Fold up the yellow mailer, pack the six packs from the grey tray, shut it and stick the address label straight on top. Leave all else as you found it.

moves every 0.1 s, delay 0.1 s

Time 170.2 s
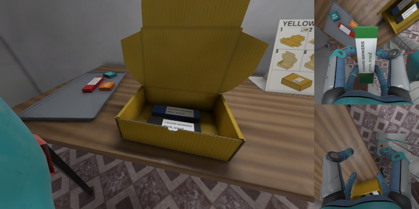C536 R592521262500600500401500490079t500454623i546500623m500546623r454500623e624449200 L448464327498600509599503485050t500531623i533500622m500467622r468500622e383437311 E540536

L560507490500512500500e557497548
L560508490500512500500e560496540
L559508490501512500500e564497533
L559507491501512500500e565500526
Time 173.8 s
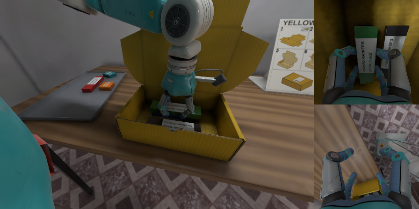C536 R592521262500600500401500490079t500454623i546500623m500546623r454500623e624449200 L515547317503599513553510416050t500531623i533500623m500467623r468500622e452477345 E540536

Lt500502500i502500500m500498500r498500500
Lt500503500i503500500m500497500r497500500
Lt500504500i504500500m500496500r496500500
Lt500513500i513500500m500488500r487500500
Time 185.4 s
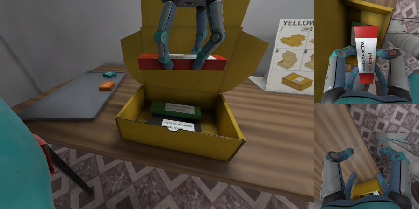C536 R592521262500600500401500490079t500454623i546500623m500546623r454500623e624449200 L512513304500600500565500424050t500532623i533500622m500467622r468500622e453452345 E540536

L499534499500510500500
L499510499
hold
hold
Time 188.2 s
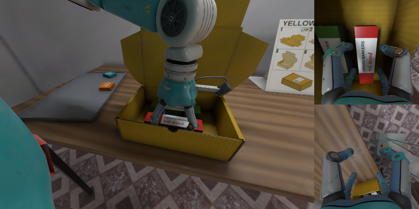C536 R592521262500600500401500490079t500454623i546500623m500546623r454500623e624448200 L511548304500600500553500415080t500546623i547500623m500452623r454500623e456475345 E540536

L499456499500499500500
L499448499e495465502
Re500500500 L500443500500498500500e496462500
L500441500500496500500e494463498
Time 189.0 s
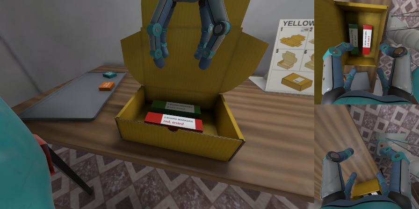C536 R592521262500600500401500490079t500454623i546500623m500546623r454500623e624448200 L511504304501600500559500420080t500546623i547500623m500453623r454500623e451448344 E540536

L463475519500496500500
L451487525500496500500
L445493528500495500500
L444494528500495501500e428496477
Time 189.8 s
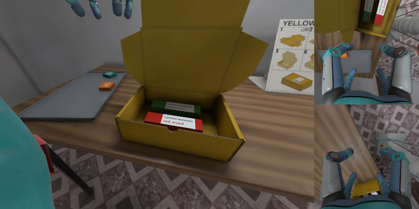C536 R592521262500600500401500490079t500454623i546500623m500546623r454500623e624448200 L472490324501600500570499429080t500546623i547500623m500453623r454500623e399441328 E540536

L451499531501495501500
L458506535501495501500
L470517541500495500500
L481528546500495500500
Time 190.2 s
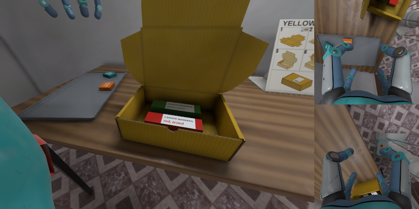C536 R592521262500600500401500490079t500454623i546500623m500546623r454500623e624448200 L450491338500600500575500434080t500546623i547500623m500453623r454500623e383439312 E540536

L487533549500496501500
L488535550501496501500
L489535549501495500500
L490535549501495500500
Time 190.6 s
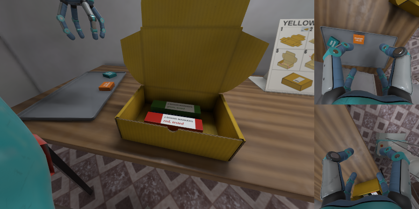C536 R592521262500600500401500490079t500454623i546500623m500546623r454500623e624448200 L443505360500600499580500440080t500546623i547500623m500453623r454500623e386441316 E540536

L490535550501495500500
L490535550501495500500
L490535549501495500500
L491535549501496499500e530523527
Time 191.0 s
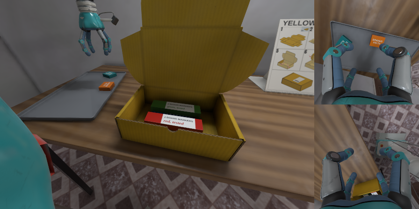C536 R592521262500600500401500490079t500454623i546500623m500546623r454500623e624448200 L438520382500600499584500446080t500546623i547500623m500453623r454500623e394449327 E540536

L491533547501496499500
L493530544501496500500
L495521529500497500500
L500508512
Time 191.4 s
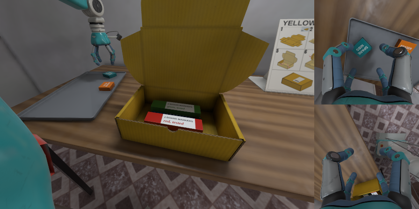C536 R592521262500600500401500490079t500454623i546500623m500546623r454500623e624448200 L433535402500600499587500452080t500546623i547500623m500453623r454500623e408460338 E540536

hold
L501498499501500500500
hold
hold
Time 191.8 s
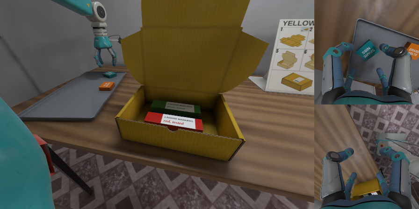C536 R592521262500600500401500490079t500454623i546500623m500546623r454500623e624448200 L432537406500600500588500452080t500546623i547500623m500453623r454500623e411463340 E540536

hold
hold
L498510496500502500500
L496522492500504500500
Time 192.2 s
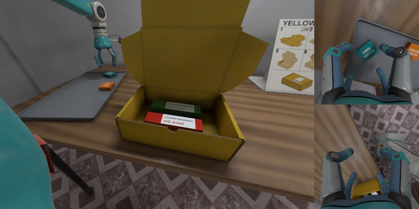C536 R592521262500600500401500490079t500454623i546500623m500546623r454500623e624448200 L433538406500600500588500452080t500546623i547500623m500453623r454500623e411463340 E540536

L496525491500505500500
L497522493500504500500
L498519496
L499516499
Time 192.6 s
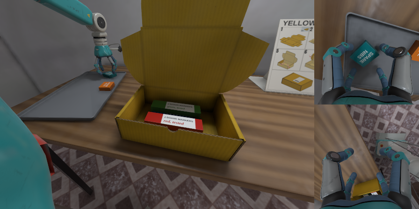C536 R592521262500600500401500490079t500454623i546500623m500546623r454500623e624448200 L431548403500600500585500447080t500546623i547500623m500453623r454500623e410467339 E540536

L500509500
hold
hold
Lt500496500i496500500m500504500r504500500
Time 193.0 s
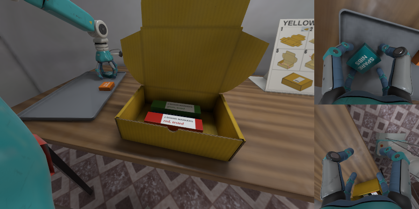C536 R592521262500600500401500490079t500454623i546500623m500546623r454500623e624448200 L431553403500600500585500447080t500546623i547500623m500453623r454500623e411470340 E540536

Lt500495500i495500500m500505500r505500500
Lt500495500i495500500m500505500r505500500
Lt500495500i495500500m500505500r505500500
Lt500495500i495500500m500505500r505500500
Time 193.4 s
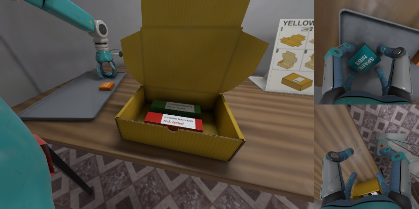C536 R592521262500600500401500490079t500454623i546500623m500546623r454500623e624448200 L431553403500600500585500447072t500542623i543500623m500457623r458500623e411470340 E540536

Lt500495500i495500500m500505500r505500500
Lt500495500i495500500m500505500r505500500
Lt500495500i495500500m500505500r505500500
Lt500495500i495500500m500505500r505500500
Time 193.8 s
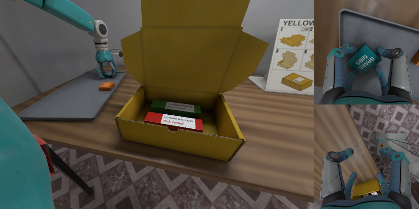C536 R592521262500600500401500490079t500454623i546500623m500546623r454500623e624448200 L431553403500600500585500447061t500536623i538500623m500462623r463500623e411470340 E540536

Lt500500501i495500500m500500501r505500500
Lt500501500i501500500r505500500
L499499499i501500500r505500500
Lm500500499r505500500
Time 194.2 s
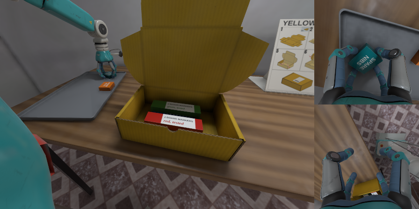C536 R592521262500600500401500490079t500454623i546500623m500546623r454500623e624448200 L431552403500600500585500447059t500535624i535500623m500463624r468500623e411470340 E540536

Lr505500500
Lr505500500
Lr505500500
Lr505500500
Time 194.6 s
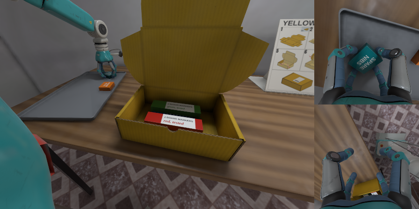C536 R592521262500600500401500490079t500454623i546500623m500546623r454500623e624448200 L431553402500600500585500447059t500536623i536500623m500463623r473500623e411470340 E540536

Lt500496499i495500499m500505499r504500498
Lt500491497i487500497m500513497r511500495
Lt500486496i479500494m500520495r518500492
Lt500486496i479500494m500520495r519500492
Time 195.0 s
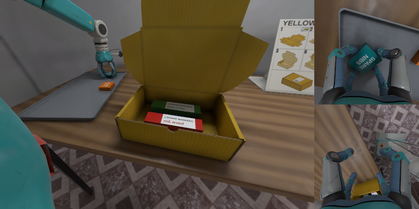C536 R592521262500600500401500490079t500454623i546500623m500546623r454500623e624448200 L431553402500600500585500447056t500534623i536500623m500464622r476500623e411470340 E540536

Lr518500492
hold
hold
L500481500
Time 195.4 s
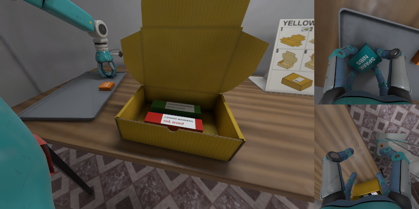C536 R592521262500600500401500490079t500454623i546500623m500546623r454500623e624448200 L431553402500600500585500447054t500533623i535500623m500465623r477500622e411470340 E540536

L500464498e491477497
L502458492501502499500
L505460483500504500500
L509461471500506500500
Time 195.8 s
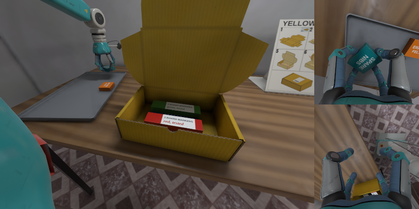C536 R592521262500600500401500490079t500454623i546500623m500546623r454500623e624448200 L431541401500600500584500446054t500533623i535500623m500465623r477500622e407462338 E540536

L513461460501509500500
L514462453501511500500
L515462451500512500500
L515463451499511500500
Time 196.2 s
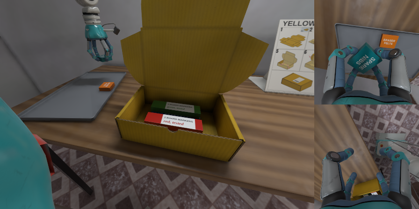C536 R592522262500600500401500490079t500454623i546500623m500546623r454500623e624449200 L437525385500600502576501435054t500533623i535500623m500465623r477500622e396450329 E540536

L516463451500511500500
L516463451500511500500
L515463451500511501500
L515462451500511501500
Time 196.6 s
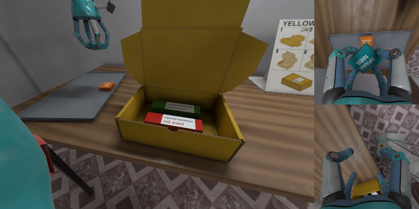C536 R592521262500600500401500490079t500454623i546500623m500546623r454500623e624449200 L444509364500600503564502423054t500533623i535500623m500465623r477500622e387443319 E540536

L516463452499512500500
L519465453499512500500
L523469455500511500500
L534480461500511500500
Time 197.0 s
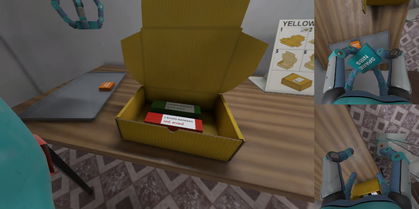C536 R592521262500600500401500490079t500454623i546500623m500546623r454500623e624448200 L451493343499600504550504413054t500533623i535500623m500465623r477500622e385439314 E540536

L545490468499511500500
L553497473499511500500e547500542
L557501475500511500500i480500493m499519494r517500493e557500542
L557502475501511500500e564501538
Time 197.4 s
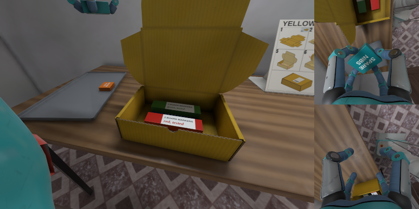C536 R592521262500600500401500490079t500454623i546500623m500546623r454500623e624448200 L470488328499600504535504406054t500533623i535500623m500465623r477500622e398440327 E540536

L557503475500511500500e568502531
L557503476500511499500e570502522
L557503475500512499500e570502514
L555504475500512500500
